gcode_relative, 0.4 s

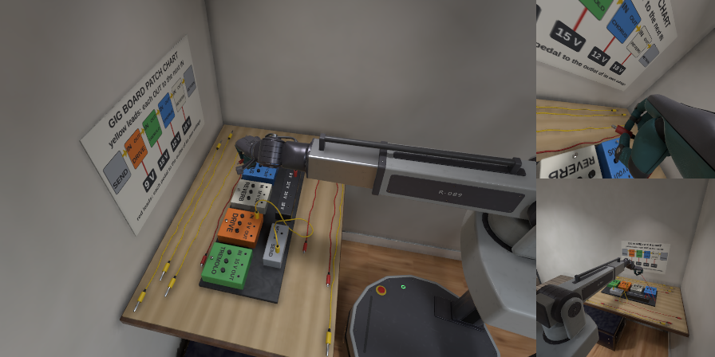R 800 -76 205, 20 -21 -96, 73 -62 29, 0, tips 18 38 103, 20 58 103, 7 33 70, -8 29 64, -17 31 56. Base. Camera 468 597 902, 24 -65 -72, -94 -34 -1

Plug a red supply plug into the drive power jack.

G91 G1 X16.7 Y16.0 Z-10.5 A-6.8 B6.1 C1.6 S0.0
M100 (thumb) 0.0 -1.0 1.0
M100 (middle) 0.0 0.0 1.1
